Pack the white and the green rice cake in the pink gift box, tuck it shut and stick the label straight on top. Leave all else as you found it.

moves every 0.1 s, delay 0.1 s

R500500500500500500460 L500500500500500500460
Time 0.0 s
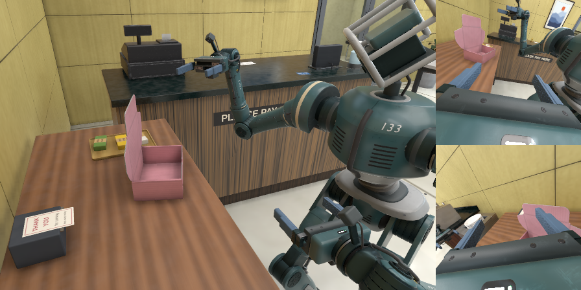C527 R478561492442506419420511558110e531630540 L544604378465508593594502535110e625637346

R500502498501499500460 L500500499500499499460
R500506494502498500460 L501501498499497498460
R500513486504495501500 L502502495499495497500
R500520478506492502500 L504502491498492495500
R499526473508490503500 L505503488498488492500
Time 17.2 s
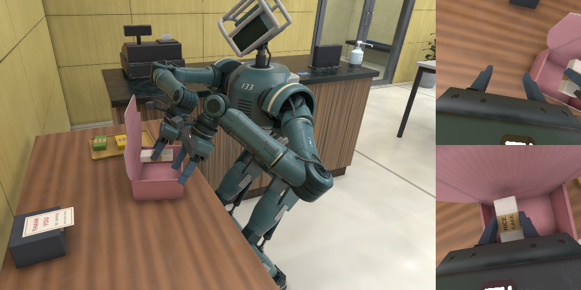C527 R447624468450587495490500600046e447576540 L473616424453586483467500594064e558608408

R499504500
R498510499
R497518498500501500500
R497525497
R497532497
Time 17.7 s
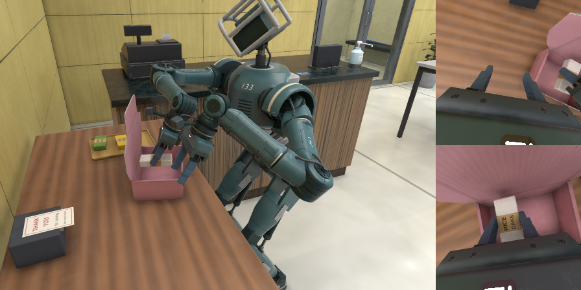C527 R446631467450587495491500600046e446580540 L473616424453586483467500594064e558608408

R498536498
R499533499
R500526500
R500519500
R501514500
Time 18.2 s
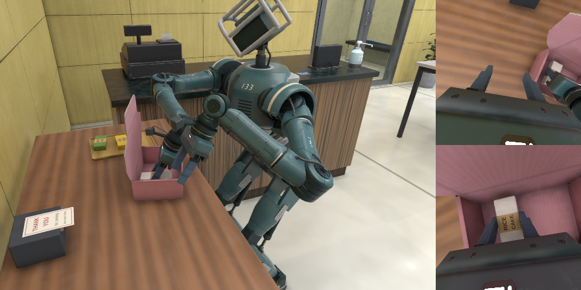C527 R445647467450587495491500600046e446588538 L473616424453586483467500594064e558608408

R500508500
R500504500
hold
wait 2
R500500500
R500502500500501500517
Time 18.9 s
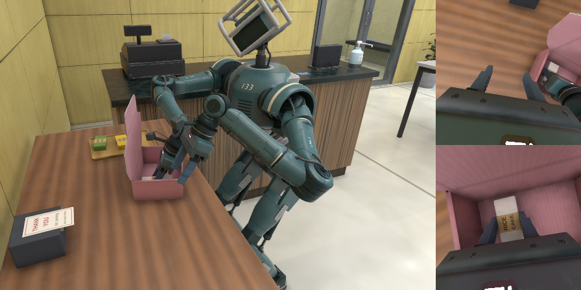C527 R445650467450587495491500600046e446590538 L473616424453586483467500594064e558608408

hold
R500501500500500500500
R500500500
R500499500
R500496500
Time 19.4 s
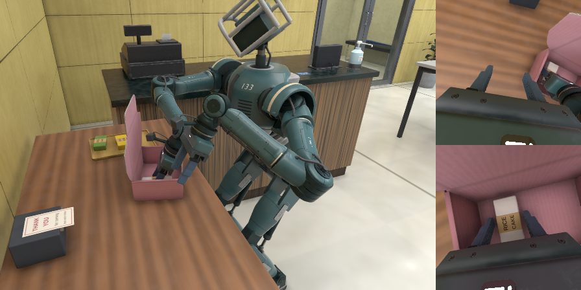C527 R445650467450586496491500600063e446590538 L473616424453586483467500594064e558608408

R500491500
R501482501
R502473501
R503464502500499500500
R504460506500498500500
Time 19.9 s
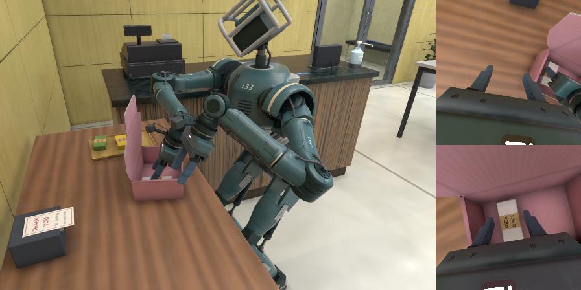C527 R446639467450587495491500600063e446584539 L473616424453586483467500594064e558608408

R503464514500495500500
R500472524500491500500
R497482536501487500500
R495491545501484500500
R495495548500482500500
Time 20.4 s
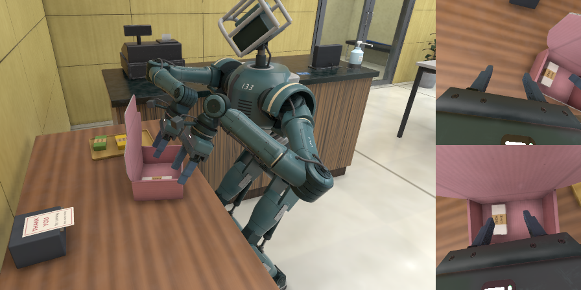C527 R446625482452586486472500596063e437576557 L473616424452586484467500594064e558608408

R495496549500482499500
R494497550501482499500
R494497551501481500500
R495497550500481500500
R496497549500482499500e508505574
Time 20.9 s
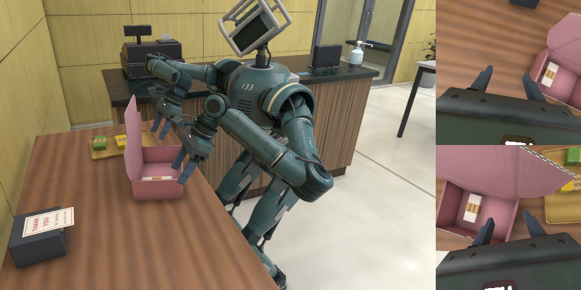C527 R443623509459586469440500580063e432578593 L473616424452586484467500594064e558608408

R495497549501482499500
R494496549501481500500
R489498544501481500500
R481501536501482499500
R470504525500482499500
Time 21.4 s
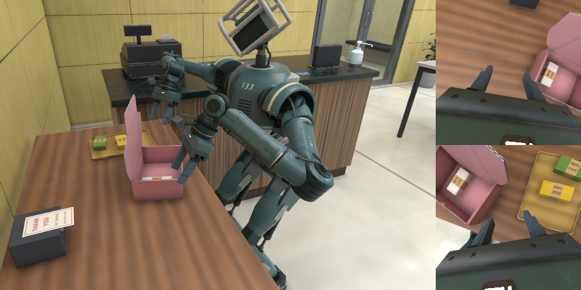C527 R437622534472587458417500555063e445584630 L473616424452586484467500594064e558607408

R460506516500482500500
R455508510500482500500
R452509507500482500500
R450509506500482500500
R449509506501481501500
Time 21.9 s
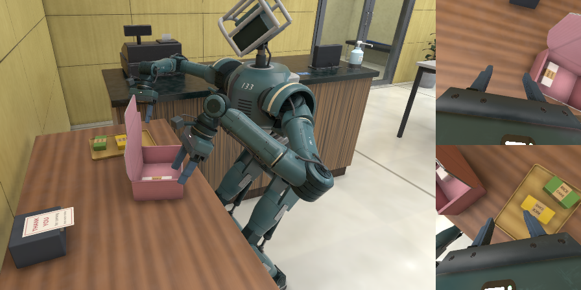C527 R413626540488586451403501525063e448589635 L473616424453586483467500594064e558607408

R450509506500482501500e486501481
R450509506500482501500
R450509507500482501500
R450510507500482501500
R454509506500484501500
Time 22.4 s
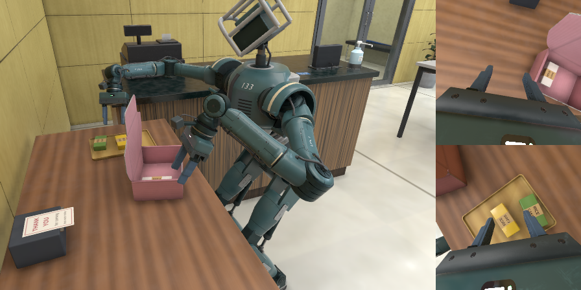C527 R386631543505586450400500491063e439591621 L473616424453586483467500594064e558607408

R461507505500487501500
R472504504500491501500
R482503503501494500500
R491502502501497500500
hold
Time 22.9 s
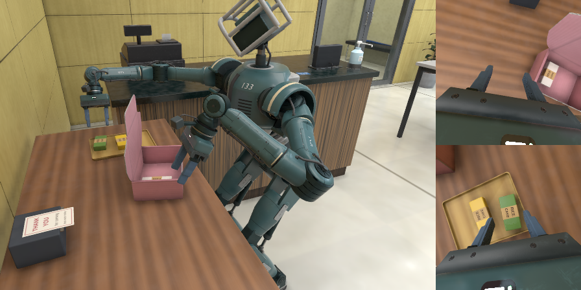C527 R373633545513586451403501476063e433591605 L473616424453586483467500594064e558607408

R500500500500500501500
hold
hold
R501504499
R501508497
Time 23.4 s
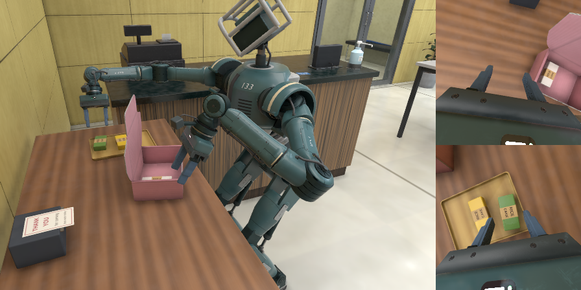C527 R373634545512587451403500476063e433592606 L473616424453586483467500594064e558607408

R502514494
R503520491
R504524490500499500500
R503525490
R502521492
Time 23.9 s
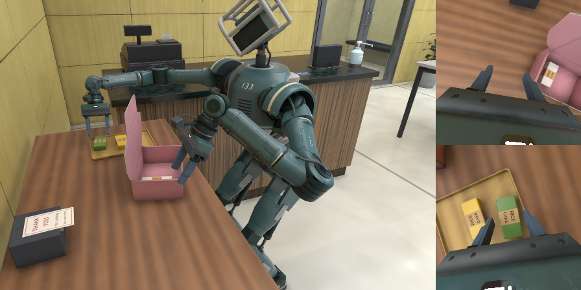C527 R374645540513587452403500475063e433596604 L473616424453586483467500594064e558607408

R502515495
R501509497
R500505498
R500502499
hold
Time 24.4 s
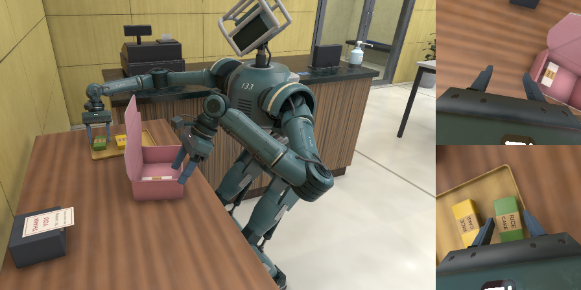C527 R375650539513587452403500475063e433598603 L473616424453586483467500594064e558607408

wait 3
R500501500
R500502500501500500497
hold
R500501499500500500497
R500500500
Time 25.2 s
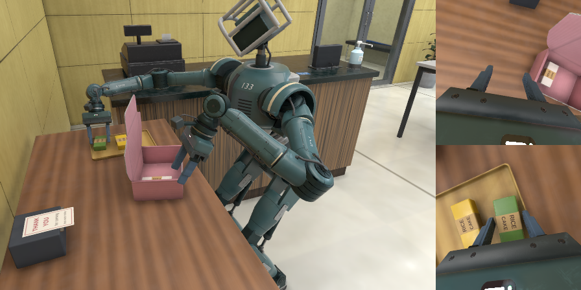C527 R375650539512587452403500475057e433599603 L473616424453586483467500594064e558607408

R500500500500500500497
hold
R500500500500500500497
hold
R500500500500500500497
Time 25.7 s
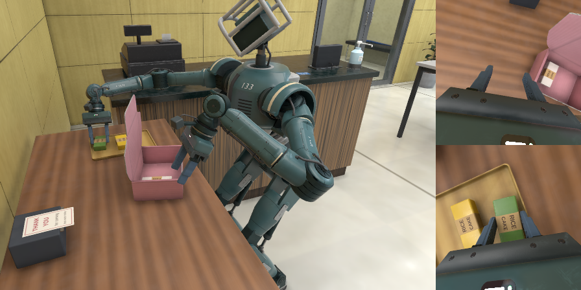C527 R375650539512587452403500475051e433599603 L473616424453586483467500594064e558607408

hold
R500500500500500500497
R500497500
R500493500
R500484500
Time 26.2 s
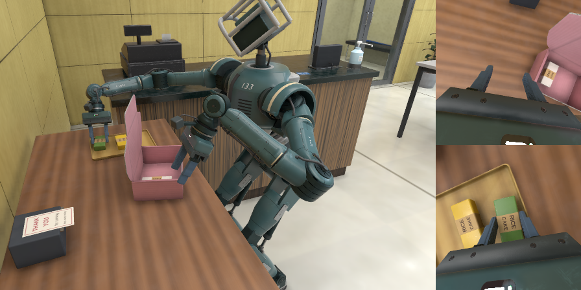C527 R375649539513587452403500475046e433598603 L473616424453586483467500594064e558607408

R501475500
R504470501500503500500
R508470501500507500500
R513475501500511500500e507487525
R517481501500514500500e509489528
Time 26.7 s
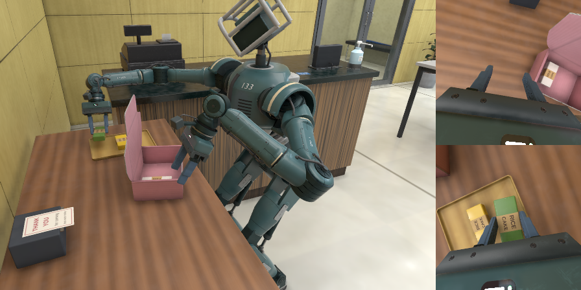C527 R377636539509587451402500482046e434592610 L473616424453586483467500594064e558607408

R521486502500516500500e512492530
R522489502500517500500
R523490502500518500500
R523490502500518499500
R523490502500518499500
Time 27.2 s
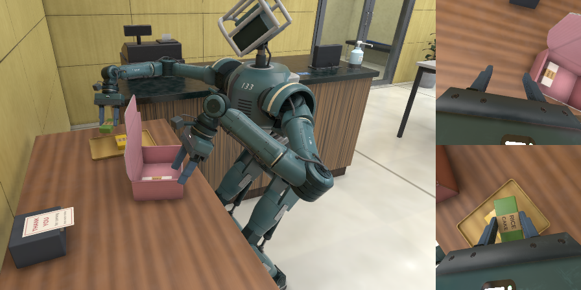C527 R389629540493587451401499513046e441589625 L473616424453586484467500594064e558607408

R523490503500519500500
R523489503500519500500
R523489503500518500500
R522490503500518500500
R522490503500519500500
